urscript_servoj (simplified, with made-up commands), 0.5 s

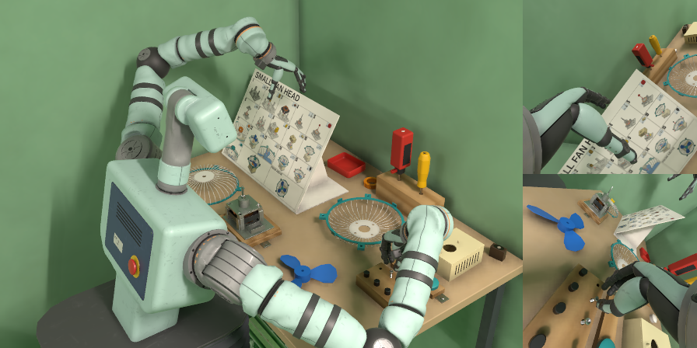R joints 47 63 -7 104 134 -110 -6, 505 -268 72, 0 0 -100, 18 98 0, 16, tips 13 25 104, 20 54 105, 5 54 105. L joints 135 83 -85 102 -110 92 -166, 554 221 313, 0 0 -100, -99 17 0, 81, tips 13 10 103, 18 -89 104, 3 -90 105. Torso joints 128. Base. Camera -286 -1021 1006, 43 72 -54, 84 -54 -5
right: servoj([0.8265, 1.0999, -0.1200, 1.8167, 2.3384, -1.9208, -0.0994])
right: rq_move(204)
right: set_thumb([0.013, 0.025, 0.104])
right: set_index([0.020, 0.054, 0.105])
right: set_middle([0.005, 0.054, 0.105])
left: servoj([2.3630, 1.4443, -1.4750, 1.7866, -1.9166, 1.6103, -2.8984])
left: rq_move(0)
left: set_thumb([0.013, 0.010, 0.103])
left: set_index([0.018, -0.089, 0.104])
left: set_middle([0.003, -0.090, 0.105])
set_torso([0.128])
set_base([0.000, 0.000, 0.0000])

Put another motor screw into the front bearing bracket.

right: servoj([0.7853, 1.0749, -0.1188, 1.8152, 2.3016, -1.9037, -0.1319])
right: set_thumb([0.013, 0.026, 0.104])
right: set_middle([0.005, 0.053, 0.106])
set_base([0.000, 0.000, 0.0004])
